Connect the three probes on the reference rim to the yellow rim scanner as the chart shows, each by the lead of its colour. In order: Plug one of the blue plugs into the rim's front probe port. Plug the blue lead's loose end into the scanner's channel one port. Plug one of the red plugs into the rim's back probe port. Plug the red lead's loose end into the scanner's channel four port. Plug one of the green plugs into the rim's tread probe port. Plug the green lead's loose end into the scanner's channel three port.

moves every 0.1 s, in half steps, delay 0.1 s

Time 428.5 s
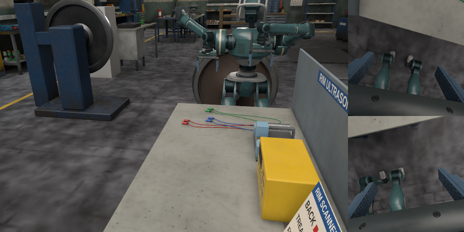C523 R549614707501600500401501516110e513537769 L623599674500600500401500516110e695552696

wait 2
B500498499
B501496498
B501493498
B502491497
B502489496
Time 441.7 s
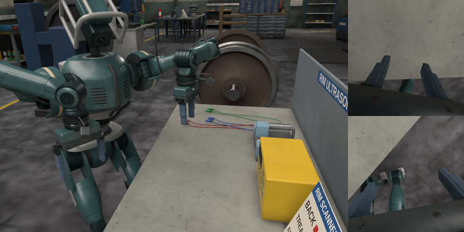C523 R433614423501600501430501429110e360537430 L509605487504600497459499409051e534554556

L513512548498462495500e505494546
L513512548500462496500
L514512546500464496500
L516512547500464496500
L515514549500462496500
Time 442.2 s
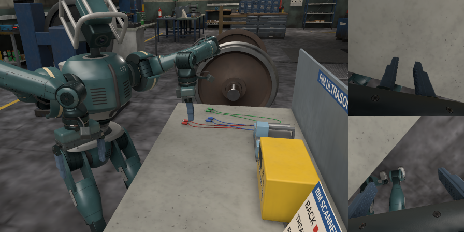C523 R433614423501600501430501429110e360537430 L512608500510599499494499400028e536554569

L515514549501462494500
L516512547501464494500
L514512546503464495500
L513514548503462495500
L513514548502462496500e496502537
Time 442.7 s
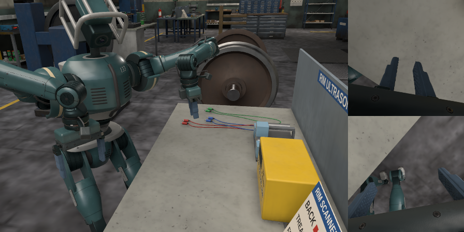C523 R433614423501600501430501429110e360537430 L516612513515599504529500404028e536556580

L515514549502462496500e496504541
L516514547503464495500
L514514546505464496500
L513514548505462496500
L513514548505464496500
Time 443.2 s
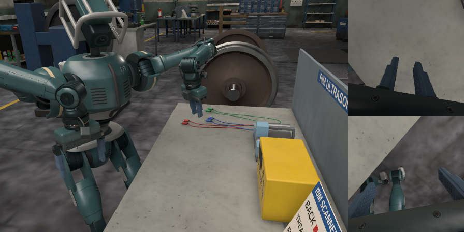C523 R433614423501600501430501429110e361537430 L520616526516598512561500421028e535558590

L516514547505464496500
L515514549505462496500
L513514548504462497500
L513514548504464497500
L514514546505464498500
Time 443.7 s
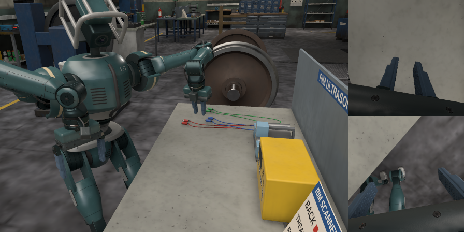C523 R433614423501600501430501429110e361537430 L524620540513597520586500448028e533564601

L514514546505462498500
L513516548506462497500
L515516549505464498500
L516514547505464498500
L514514546505462498500
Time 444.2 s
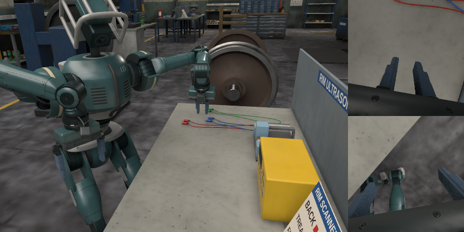C523 R433614423501600501430501429110e361537430 L528624553505596528598500482028e529570611

L513516548507462499500
L513516548506464501500
L514516546504464500500
L514516546504462500500
L513516548506462501500
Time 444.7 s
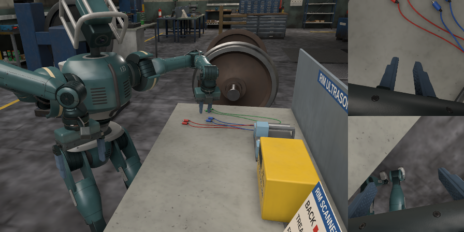C523 R433614423501600501430501429110e361537430 L532628566494594533598500518028e523577621

L513516548506464501500
L514516546506464501500
L514516546506464501500
L512516545504464502500
L512518545504462502500
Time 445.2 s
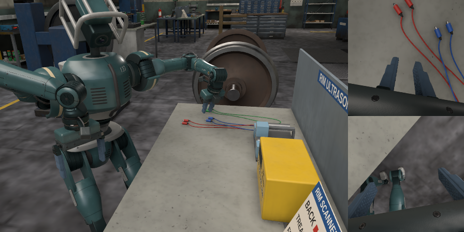C523 R433614423501600501430501429110e361537430 L535633579480592533586500551028e516582629

L514518546505464503500
L514518546505464503500
L512518545503464504500
L511518547503464504500e480498516
L514522551504462505500e483490514
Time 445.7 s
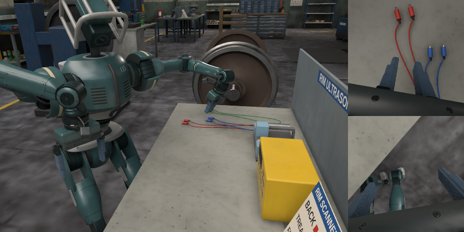C523 R433614423501600501430501429110e361537430 L539638592466590526562501578028e510585634

L514526555504464505500e483488514
L516532559502470501500
L513536559502478501500
L508534545502488501500
L504530527
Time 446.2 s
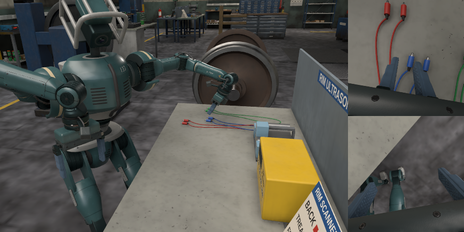C523 R433614423501600501430501429110e361537430 L543647608456588517537500593028e505583638

L502518513
L501504503500500500500
L500500500
hold
L500502500
L497510501500502500500
L497520501500504500500
